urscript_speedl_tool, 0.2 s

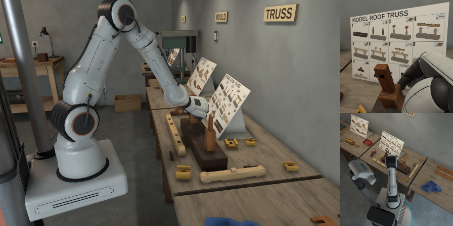R 118 470 1221, -12 70 70, 99 2 15, 17, tips 21 40 176, 22 93 177, 9 64 89, -14 61 79, -31 59 72. Base. Camera 592, -1 36 93, 100 2 0

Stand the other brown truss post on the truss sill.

speedl(in_tool([-0.012, 0.000, 0.010, 0.00, 0.00, 0.00]), a=5)
rq_move(251)
set_thumb([0.000, 0.000, 0.000])
set_index([0.000, 0.000, 0.000])
set_middle([0.000, 0.000, 0.000])
set_ring([0.000, 0.000, 0.000])
set_little([0.000, 0.000, 0.000])
set_base([0.000, 0.000, 0.00])
